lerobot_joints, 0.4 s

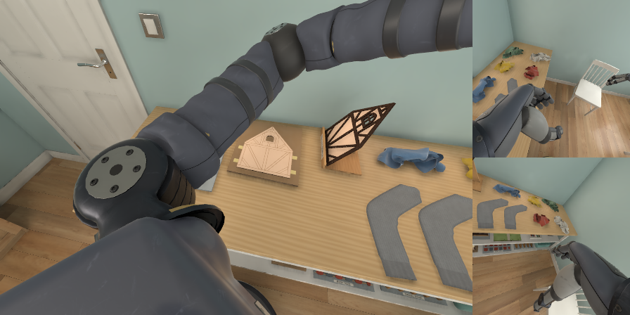R joints 70 122 -47 120 109 -69 6, 324 -487 409, 0 0 -100, 100 0 0, 96, tips 15 -12 123, 21 106 124, 4 106 125, -13 107 122, -28 104 102. L joints 99 20 -65 101 94 -70 81, 431 -121 490, -40 -57 -71, -90 39 19, 52, tips 15 -16 124, 21 -82 126, 4 -84 125, -12 -84 122, -27 -86 109. Torso joints 744. Base. Head 55 50. Camera 94 62 651, 37 53 -77, 82 -58 0
{"right_j1.pos": 70.0, "right_j2.pos": 121.7, "right_j3.pos": -47.5, "right_j4.pos": 120.4, "right_j5.pos": 108.8, "right_j6.pos": -69.0, "right_j7.pos": 5.9, "right_grip.pos": 100, "right_thumb_x.pos": 14.9, "right_thumb_y.pos": -12.0, "right_thumb_z.pos": 123.1, "right_index_x.pos": 21.1, "right_index_y.pos": 105.6, "right_index_z.pos": 124.2, "right_middle_x.pos": 3.9, "right_middle_y.pos": 106.3, "right_middle_z.pos": 125.3, "right_ring_x.pos": -12.6, "right_ring_y.pos": 106.7, "right_ring_z.pos": 121.6, "right_little_x.pos": -28.2, "right_little_y.pos": 104.3, "right_little_z.pos": 102.2, "left_j1.pos": 98.8, "left_j2.pos": 19.6, "left_j3.pos": -65.0, "left_j4.pos": 100.8, "left_j5.pos": 94.0, "left_j6.pos": -69.8, "left_j7.pos": 81.2, "left_grip.pos": 54, "left_thumb_x.pos": 15.1, "left_thumb_y.pos": -15.7, "left_thumb_z.pos": 124.4, "left_index_x.pos": 21.0, "left_index_y.pos": -81.6, "left_index_z.pos": 125.7, "left_middle_x.pos": 4.1, "left_middle_y.pos": -83.8, "left_middle_z.pos": 125.4, "left_ring_x.pos": -12.4, "left_ring_y.pos": -83.8, "left_ring_z.pos": 121.6, "left_little_x.pos": -27.4, "left_little_y.pos": -85.6, "left_little_z.pos": 109.3, "t1.pos": 744.4, "forward.pos": 0.0, "left.pos": 0.0, "turn_left.pos": 0.0, "pan.pos": 54.8, "tilt.pos": 50.1}

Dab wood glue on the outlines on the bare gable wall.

{"right_j1.pos": 70.1, "right_j2.pos": 121.8, "right_j3.pos": -47.7, "right_j4.pos": 120.5, "right_j5.pos": 108.8, "right_j6.pos": -68.8, "right_j7.pos": 5.9, "right_grip.pos": 100, "right_thumb_x.pos": 14.9, "right_thumb_y.pos": -12.0, "right_thumb_z.pos": 123.1, "right_index_x.pos": 21.1, "right_index_y.pos": 105.6, "right_index_z.pos": 124.3, "right_middle_x.pos": 3.9, "right_middle_y.pos": 106.3, "right_middle_z.pos": 125.3, "right_ring_x.pos": -12.6, "right_ring_y.pos": 106.7, "right_ring_z.pos": 121.6, "right_little_x.pos": -28.2, "right_little_y.pos": 104.3, "right_little_z.pos": 102.2, "left_j1.pos": 80.0, "left_j2.pos": 34.3, "left_j3.pos": -53.5, "left_j4.pos": 99.9, "left_j5.pos": 101.0, "left_j6.pos": -54.9, "left_j7.pos": 66.7, "left_grip.pos": 60, "left_thumb_x.pos": 15.2, "left_thumb_y.pos": -10.8, "left_thumb_z.pos": 124.4, "left_index_x.pos": 21.0, "left_index_y.pos": -82.7, "left_index_z.pos": 125.7, "left_middle_x.pos": 4.1, "left_middle_y.pos": -83.2, "left_middle_z.pos": 125.4, "left_ring_x.pos": -12.5, "left_ring_y.pos": -83.7, "left_ring_z.pos": 121.6, "left_little_x.pos": -27.5, "left_little_y.pos": -85.6, "left_little_z.pos": 109.3, "t1.pos": 745.3, "forward.pos": 0.0, "left.pos": 0.0, "turn_left.pos": 0.0, "pan.pos": 54.7, "tilt.pos": 50.0}
